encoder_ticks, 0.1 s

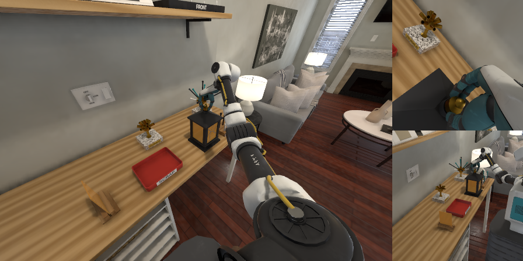R joints 62 40 63 49 -100 -35, 564 -509 258, 0 0 -100, 91 42 0, 22, tips 15 28 124, 24 65 125, 6 65 125, -10 43 56, -22 41 51. Torso joints 410. Base. Head -37 38. Camera 65 -59 625, 62 -47 -62, -61 -80 0
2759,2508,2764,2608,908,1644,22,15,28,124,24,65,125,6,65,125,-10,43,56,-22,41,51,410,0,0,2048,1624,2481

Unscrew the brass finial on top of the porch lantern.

2855,2488,2614,2606,866,1453,7,15,46,119,22,54,122,6,57,122,-11,42,56,-22,42,51,410,0,0,2048,1624,2481
